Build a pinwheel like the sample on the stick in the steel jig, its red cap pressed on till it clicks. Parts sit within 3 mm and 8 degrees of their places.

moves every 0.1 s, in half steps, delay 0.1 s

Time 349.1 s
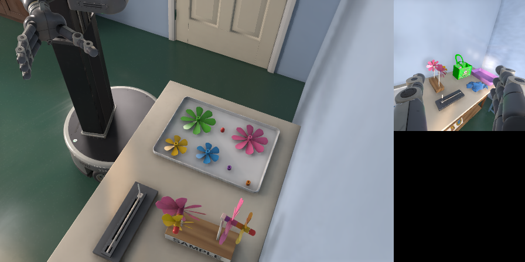C553 R414669434546510412412491453152t500408676i530590678m500590678r470590678e471619493

hold
R500504500
R500518500e500518500
R500534500e500536500
R500546500e496542498
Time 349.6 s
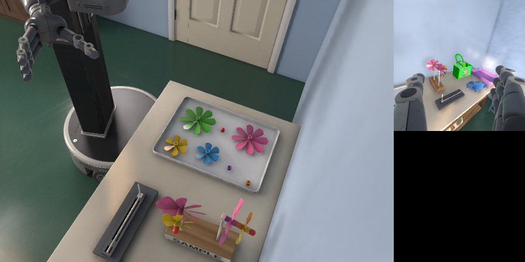C553 R414672434546510412412491453152t500408676i530590678m500590678r470590678e471620493

R500550500e495538497
R499546502e496540498
R499540502e500540500
R500540500e500542500
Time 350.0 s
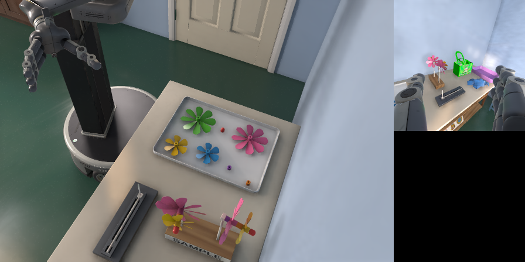C553 R414682435546510412412491453152t500408676i530590678m500590678r470590678e470629492

R500536500e504542502
R500524500e509542504
R500510500e507524503
hold
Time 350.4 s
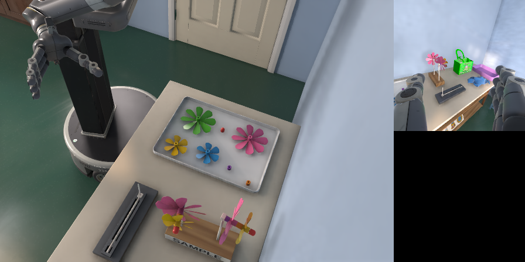C553 R414689434546510412412491453152t500408676i530590678m500590678r470590678e471639493

R500500500
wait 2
Ri500501500r500501500
Ri500508497r500508497
Ri500517491r500517491
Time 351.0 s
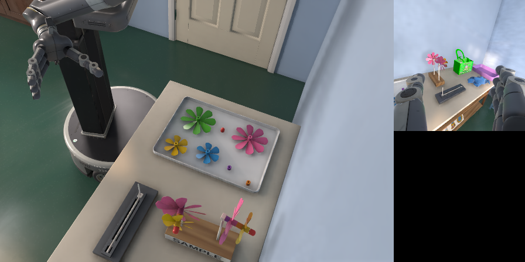C553 R414689434546510412412491453152t500408676i530591678m500590678r470591678e471639493

Ri500528483r500528483
Ri500524485r500524485
Ri500518487r500518487
Ri500509493r500509493
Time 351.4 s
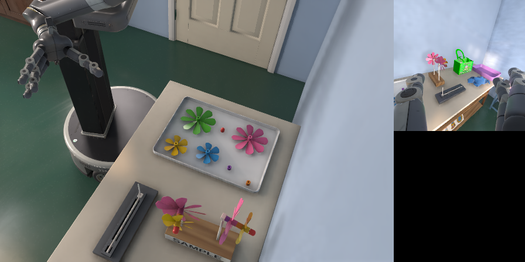C553 R414689434546510412412491453152t500407676i530618662m500590678r470618662e471639493

hold
hold
R511506496502500501500t500506500m500494500e514512504
R522514490504498502500t500512500m500488500e532528508
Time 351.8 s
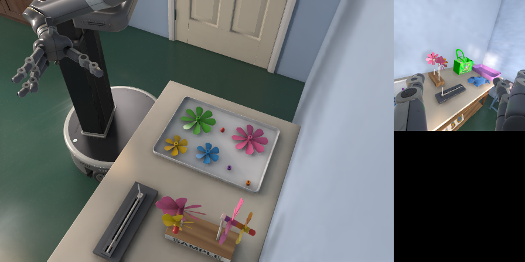C553 R414689434546510412412491453152t500407676i530624658m500590678r470624658e471639493

R545526484507498503500t500511500m500489500e558550523
R562538476512498508500t500510499m500490499e575550542
R576548474515498509500t500508499m500489499e576532560
R583554473517498510500t500507500m500489500e573530570
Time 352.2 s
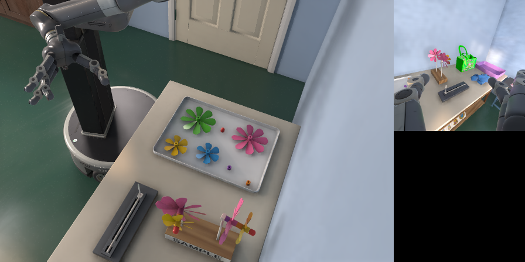C553 R423694431547517413413491451134t500420676i530623658m500577678r470623658e482647498

R585554474519498511500t500506500m500488500e575538577
R589554475521498512500t500507500m500487500e567536580
R591554476521496512500t500507500m500488500e560530579
R590556478520496514500t500508500m500488500
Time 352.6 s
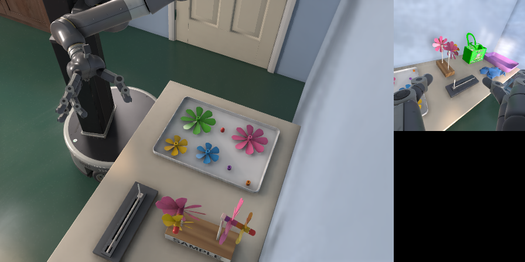C553 R442707425548533418415492447112t500427676i530623658m500563678r470623658e497654513

R589556480521496516500t500508500m500488500
R591554481521496516500t500509499m500488495
R590554482522496515500t500510500m500488490e531522561
R592556483523496517500t500510500m500487483e526528554
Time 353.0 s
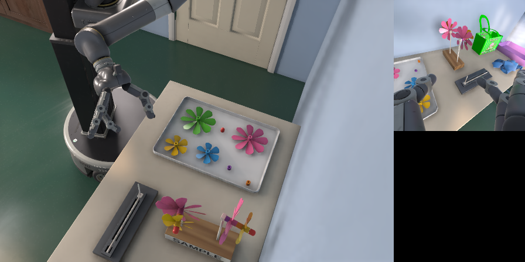C553 R461719420547550427419492443088t500436676i530623658m500548677r470623658e506659527

R593556486523496517500t500510500m500488487
R592556488521496516500t500510500m500489492
R592556488520496518500t500510495m500490498
R592556488520496518500t500512489m500494499e509526519
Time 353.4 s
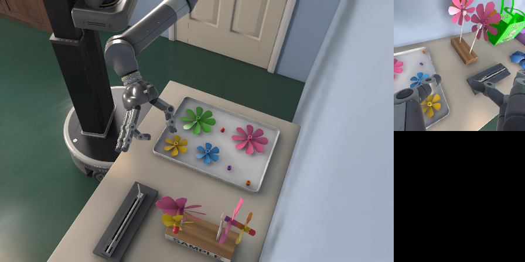C553 R481732417542566438422492439061t500447676i530623658m500532661r470623658e510664537

R593556490520494518500t500512485m500494499e507530512
R591556494520494518500t500513486e506528507
R593556495519496516500t500510491m500497500e503528499
R593556495517496515500t500508495e502532496
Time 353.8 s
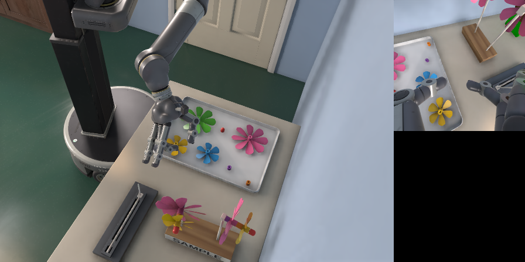C553 R504747415533582453426492434036t500464660i530623658m500524660r470623658e512672539

R590556496517496517500t500506499e500538491
R589556498515496516500t500505500e497540479
R590558500516494514500e494538475
R590556502514494513500t500504499i500500499m500495498r500500499e491544472
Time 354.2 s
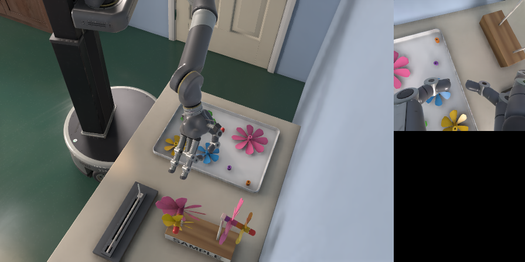C553 R521758415525590463428492431028t500471657i530623658m500523660r470623658e511678537

R576552502510496511500t500503500i500501499m500499500r500501499
R562542505507498508500i500501499m500496499r500501499
R540528503m500502501
R522520504502498501500i500505496r500505496
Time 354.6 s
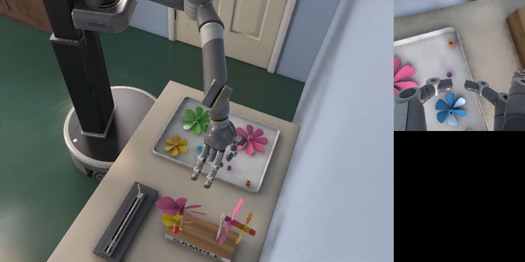C553 R538770415517595472431492428022t500474657i530621660m500520659r470621660e509687530

R510510502
Ri500503497r500503497
Rm500501500
hold
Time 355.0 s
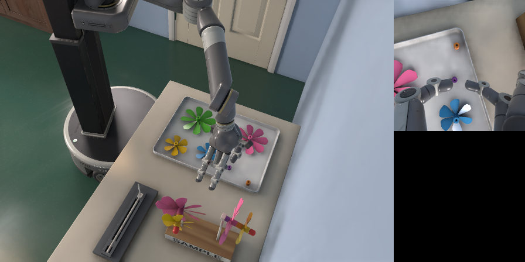C553 R541772416517595473431492428023t500475658i530625657m500522660r470625657e509688529

hold
R500500500
R504504502
R506506505
R506506505
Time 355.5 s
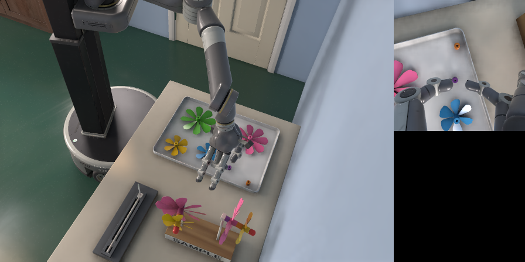C553 R542773416517595473431492428024t500475658i530625657m500522660r470625657e509688529

R506506505
R504510502
R502512501
R500510500
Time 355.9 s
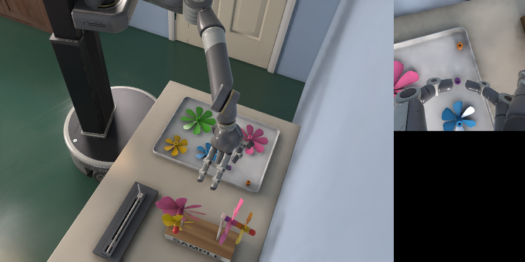C553 R543775417517595473431492428024t500475658i530625657m500522660r470625657e509689530

R500510500
R498512499
R498512499
R500510500
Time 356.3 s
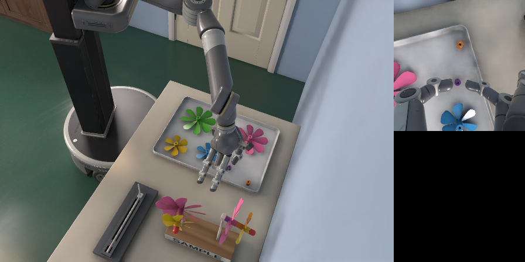C553 R543777417517595473431492428024t500475658i530625657m500522660r470625657e509691529

R501510503
R499512502
R500512500
R500510500
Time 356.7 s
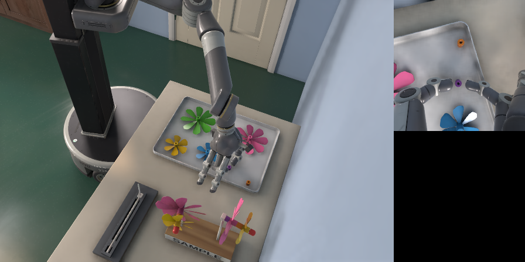C553 R543780417517595473431492428024t500475658i530625657m500522660r470625657e508692529

R500510500
R500510500
R500512500t500500501
hold
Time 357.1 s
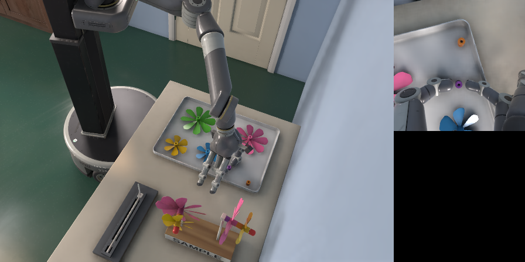C553 R543781417517595473431492428023t500476656i530625657m500522660r470625657e508693529

R500500500
R498500499t500499503
hold
Rt500499502
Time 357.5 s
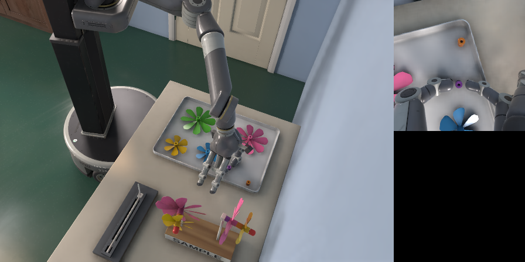C553 R543781417517595473431492428023t500476657i530625657m500522660r470625657e508692529

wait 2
Rt500504501m500495500
R499502497t500505500
R499502497m500495500
Rt500504500m500495500
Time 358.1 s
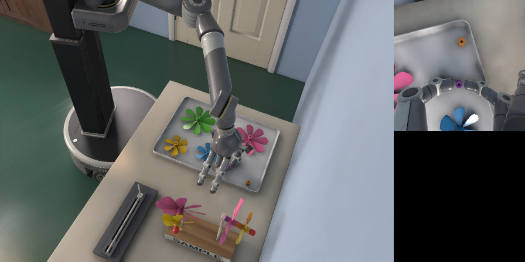C553 R543781417517595473431492428017t500478658i530625657m500519660r470625657e508692529

Rt500503500m500495500
Rt500503500m500495500
Rt500499499m500499499
Rt500500499i500495504m500498498r500495504
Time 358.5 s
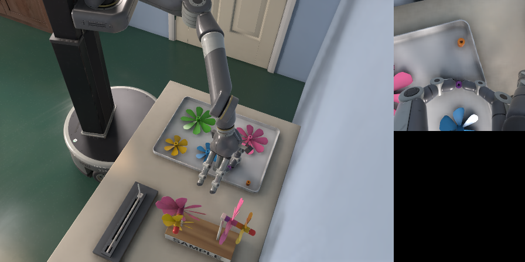C553 R543781417517595473431492428011t500480658i530625657m500515661r470625657e508692529

Ri500493506r500493506
R500494500t500502499i500493506m500497499r500493506
R499482502500502500500i500493505r500493505
R496464500500504500500i500493505r500493505
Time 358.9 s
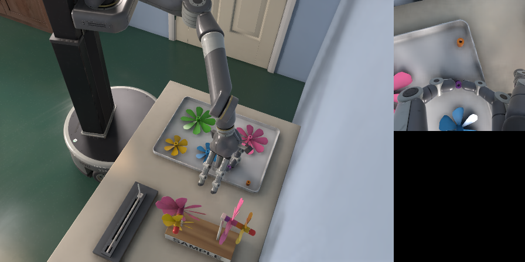C553 R543780417517595473431492428011t500480657i530618662m500514659r470618662e508692529

R486452496500506500500i500494504r500494504
R467442487500508500500i500496503r500496503
R447438477500512500500e501472494
R428442471500516500500
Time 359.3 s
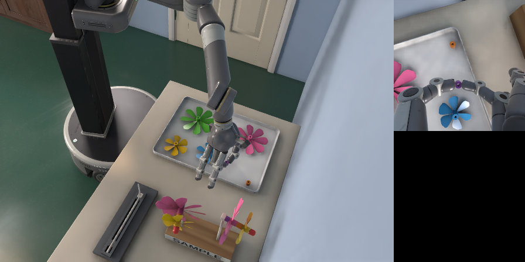C553 R536767414515595472426492433011t500480657i530611667m500514660r470611667e509685530

R420450469502518501500
R415454465502520501500
R410462465500520500500e490482478
R409468464499520502500
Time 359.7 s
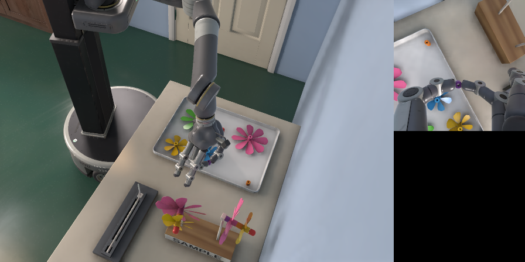C553 R520758408512595470418493443011t500480657i530611668m500514660r470611668e508679527

R409474464501520503500
R407478463502520501500
R405478462500520500500e480494462
R407482463500520500500e478500461
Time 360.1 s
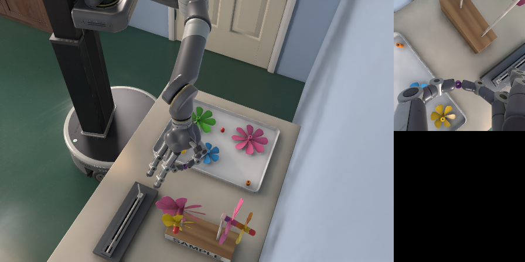C553 R499753399507595469411492456011t500480657i530611668m500514660r470611668e505676519

R407488463499520502500e476496458
R406490460499518502500e472496456
R407496463500516500500e469504453
R420500469500514500500
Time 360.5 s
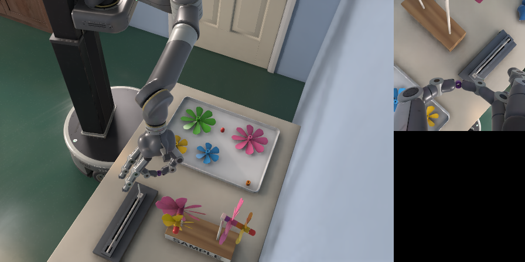C553 R478750391502595468405492469011t500480657i530611668m500514660r470611668e499675510

R435506474499510502500
R457510482499506502500
R476508491
R488504497
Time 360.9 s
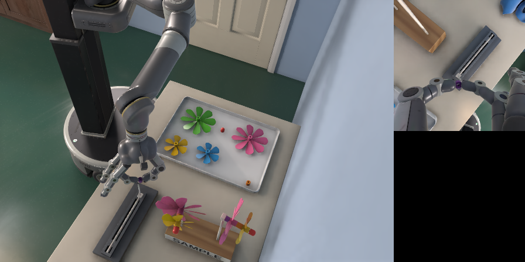C553 R466751386500595469403492475011t500480657i530611668m500514660r470611668e494676502

R498500499498500499500
hold
hold
hold
R498506499
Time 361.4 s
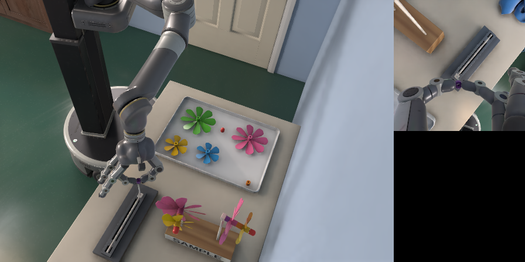C553 R465752386500595468403492476011t500480657i530611668m500514660r470611668e493676502

R499512497
R499514497
R499512497
R500512500
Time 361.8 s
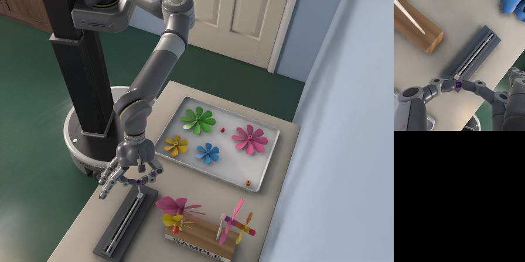C553 R465754385500595468403492475011t500480657i530611668m500514660r470611668e493677501

R500512500
R500518500
R500526500e499520497
R500540500
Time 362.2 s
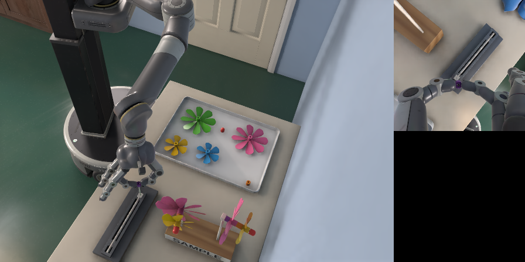C553 R465758385500595468403492476011t500480657i530611668m500514660r470611668e493680501

R500550500
R500552500
R499548502e498530499
R499540502e498528499
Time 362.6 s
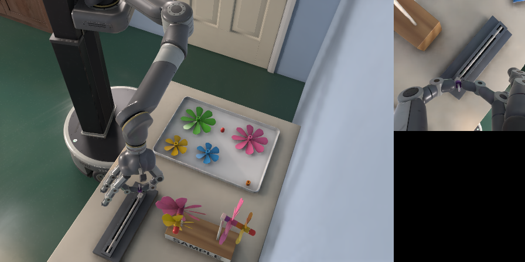C553 R465767385500595468403492475011t500480657i530611668m500514660r470611668e492685500

R500530500e495520496
R500518500e498510499
R499510502t500501500e499506497
R502504501m500499500e499504497
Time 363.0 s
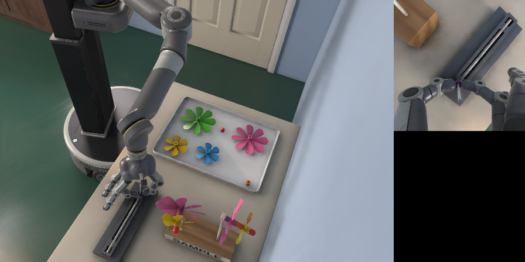C553 R465774385500595468403492476011t500480657i530611668m500514660r470611668e492690500

R503500499500500500500t500499500m500501500e501502503
R500502500t500498500m500502500
Rt500496500m500504500
Rt500495501m500505500
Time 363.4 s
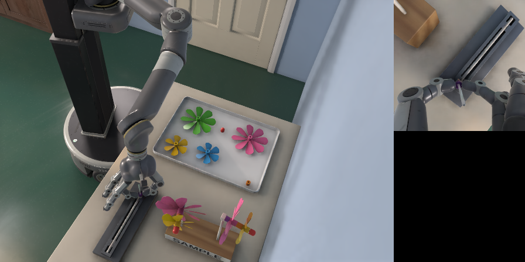C553 R465775385500595468403492476012t500480657i530611668m500515660r470611668e492690500

Rt500495500i500507495m500506500r500507495
Rt500498500i500510493r500510493
Ri500511492r500511492
R500498500i500507494r500507494
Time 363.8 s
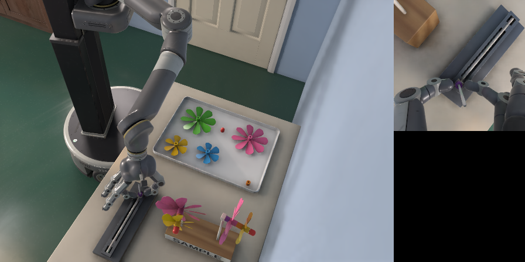C553 R465775385500595468403492476023t500475658i530616664m500521660r470616664e492690500

R500490500i500504496r500504496
R500478500i500502498r500502498
R500460500i500505496r500505496
R499444502
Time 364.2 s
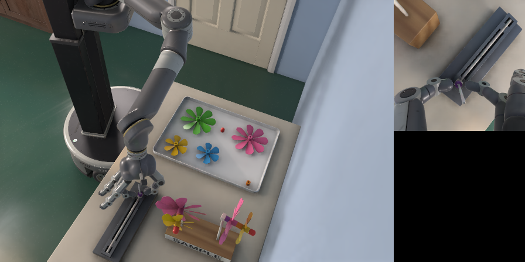C553 R465773385500595468403492475024t500475658i530620661m500522660r470620661e492689500

R499430502e505460503
R500426500i500501499r500501499e503462504
R500434500e500464500
R500448500e498470499
